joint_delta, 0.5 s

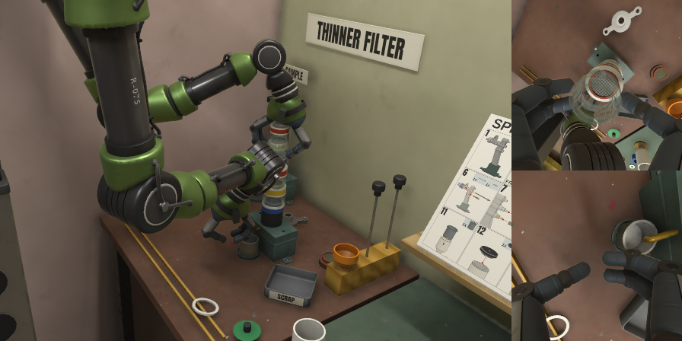R joints -19 -1 88 30 -112 33, 393 -37 65, 12 20 -97, 97 -23 7, 13, tips 0 -16 129, 12 15 130, -12 15 130. L joints -30 18 100 7 -90 155, 525 -24 269, -3 22 -97, 58 -79 -20, 49, tips 0 34 131, 12 -33 132, -12 -32 132. Torso joints 774. Base. Camera -112 -847 695, 52 74 -42, 83 -56 5

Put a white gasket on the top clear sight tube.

R464492476356497265501t500500500i500500500m500500500 L498504489505510499485t500494498i500505499m500504499
